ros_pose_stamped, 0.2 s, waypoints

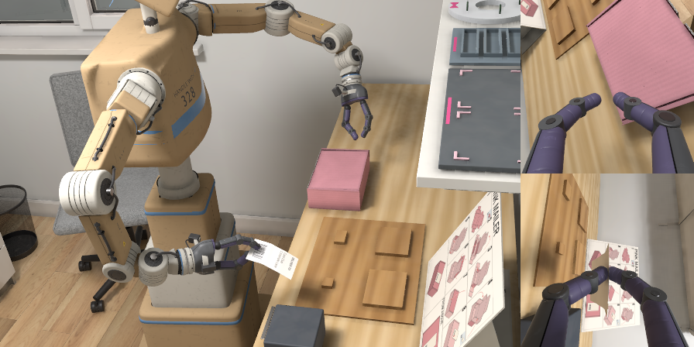R 305 -441 165, 89 44 -14, 17 -3 99, 0, tips 0 -6 145, 0 6 146. L 542 132 141, 12 -65 -75, -79 40 -46, 13, tips 0 15 146, 0 -15 147. Base. Camera 580 -1662 1140, -16 83 -53, 99 13 -11
right_pose: {position: {x: 0.3048, y: -0.4410, z: 0.1649}, orientation: {x: 0.430, y: 0.619, z: 0.574, w: 0.320}}
right_gripper: {position: 0.0000}
right_thumb: {thumb_x: 0.0000, thumb_y: -0.0061, thumb_z: 0.1449}
right_index: {index_x: 0.0000, index_y: 0.0057, index_z: 0.1463}
left_pose: {position: {x: 0.5416, y: 0.1321, z: 0.1410}, orientation: {x: 0.434, y: -0.830, z: 0.335, w: 0.105}}
left_gripper: {position: 0.0132}
left_thumb: {thumb_x: 0.0000, thumb_y: 0.0151, thumb_z: 0.1459}
left_index: {index_x: 0.0000, index_y: -0.0147, index_z: 0.1467}
base: {forward: 0.0000, left: 0.0000, turn_left: 0.000}

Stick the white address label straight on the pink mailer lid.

right_pose: {position: {x: 0.3231, y: -0.3809, z: 0.1631}, orientation: {x: 0.427, y: 0.626, z: 0.574, w: 0.312}}
right_thumb: {thumb_x: 0.0000, thumb_y: 0.0029, thumb_z: 0.1407}
right_index: {index_x: 0.0000, index_y: -0.0094, index_z: 0.1387}
left_pose: {position: {x: 0.5413, y: 0.1322, z: 0.1414}, orientation: {x: 0.434, y: -0.830, z: 0.335, w: 0.105}}
left_gripper: {position: 0.0135}
left_thumb: {thumb_x: 0.0000, thumb_y: 0.0147, thumb_z: 0.1456}
left_index: {index_x: 0.0000, index_y: -0.0145, index_z: 0.1463}
base: {forward: -0.0001, left: 0.0000, turn_left: 0.000}
